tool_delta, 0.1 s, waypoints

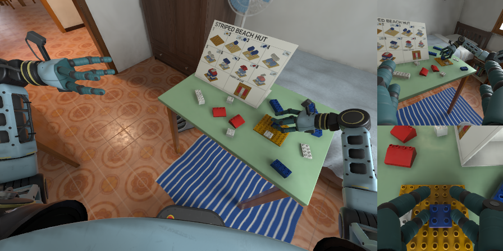R 393 492 379, -56 64 53, 69 0 73, 24, tips 19 -20 131, 19 20 131, -19 22 131, -19 -21 131. L -233 230 337, 98 13 17, 20 -21 -96, 112, tips 19 66 131, 19 -66 131, -19 -66 131, -19 66 131. Base. Camera 1260, 0 81 58, 100 0 0

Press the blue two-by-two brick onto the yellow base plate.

R497500502500500500499t500500501i500500500m500487497r500512496 L500500500 B500500500
